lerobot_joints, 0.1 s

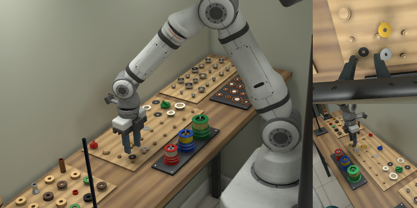R joints -19 21 117 0 42 25, 491 150 51, 0 0 -100, -10 -99 0, 37. Torso joints 370. Camera -362 1234 994, 49 -71 -50, -84 -53 -7
{"j1.pos": -19.2, "j2.pos": 20.7, "j3.pos": 116.6, "j4.pos": -0.1, "j5.pos": 42.4, "j6.pos": 25.3, "grip.pos": 33, "t1.pos": 369.5}

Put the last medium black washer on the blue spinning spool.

{"j1.pos": -19.5, "j2.pos": 21.5, "j3.pos": 116.0, "j4.pos": -0.1, "j5.pos": 42.3, "j6.pos": 26.0, "grip.pos": 33, "t1.pos": 369.6}
